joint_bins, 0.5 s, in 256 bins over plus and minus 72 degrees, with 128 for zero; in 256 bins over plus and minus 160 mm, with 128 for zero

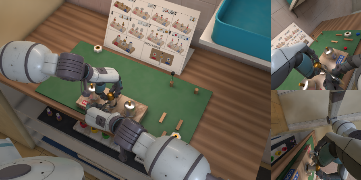R joints 123 25 -91 127 57 -27 -21, 517 267 108, 50 57 -65, -62 76 19, 6, tips 22 45 152, 30 75 155, 6 69 152. L joints 119 83 -74 138 67 -72 51, 590 311 111, 1 1 -100, -99 13 -1, 19, tips 23 -36 153, 35 -77 155, 8 -74 154. Torso joints 273. Base. Camera 237 -275 1043, 38 46 -80, 76 -65 -1

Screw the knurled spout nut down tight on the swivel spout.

114 121 139 133 102 101 150 0 128 130 127 128 128 128 128 128 128 128 128 128 128 128 128 128 0 132 131 131 128 127 129 128 127 129 129 128 128 128
